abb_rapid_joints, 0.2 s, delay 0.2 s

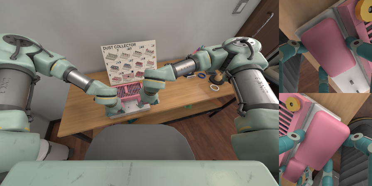R joints 97 21 -103 129 -136 95 68, 400 -38 130, 25 6 -97, -94 -24 -26, 59, tips 0 -44 146, 27 21 145, -27 21 145. L joints 101 28 -126 138 -144 85 106, 378 144 68, 25 6 -97, 93 25 26, 60, tips 0 43 147, 28 -21 145, -28 -21 145. Torso joints 341. Base. Head 0 52. Camera 101 0 589, 61 0 -79, 0 -100 0
T_ROB_R: MoveAbsJ [96.8,21.1,-103.2,129.4,-135.8,94.7,67.8], vmax, fine, tool0;
T_ROB_R: g_MoveTo 58.6;
T_ROB_R: Set_thumb [0.0,-43.7,146.2];
T_ROB_R: Set_index [27.1,20.8,144.9];
T_ROB_R: Set_middle [-27.0,20.8,144.9];
T_ROB_L: MoveAbsJ [101.5,28.0,-125.7,137.5,-144.0,84.6,106.1], vmax, fine, tool0;
T_ROB_L: g_MoveTo 59.7;
T_ROB_L: Set_thumb [0.0,43.1,146.8];
T_ROB_L: Set_index [27.8,-21.4,145.3];
T_ROB_L: Set_middle [-28.1,-21.3,145.2];
Set_torso [341.0];
Set_base [0.0,0.0,0.0];
Set_head [0.0,51.9];

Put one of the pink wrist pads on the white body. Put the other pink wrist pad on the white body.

T_ROB_R: MoveAbsJ [96.7,21.1,-103.2,129.4,-136.0,94.7,67.9], vmax, fine, tool0;
T_ROB_R: g_MoveTo 44.2;
T_ROB_R: Set_thumb [0.0,-27.0,143.0];
T_ROB_R: Set_index [18.5,10.5,141.7];
T_ROB_R: Set_middle [-18.5,10.6,141.7];
T_ROB_L: MoveAbsJ [100.1,27.5,-126.8,136.8,-145.7,84.1,106.9], vmax, fine, tool0;
T_ROB_L: g_MoveTo 44.8;
T_ROB_L: Set_thumb [0.0,26.5,143.6];
T_ROB_L: Set_index [18.8,-10.9,142.0];
T_ROB_L: Set_middle [-19.3,-11.1,141.9];
Set_torso [342.4];
Set_base [0.1,-0.1,0.0];
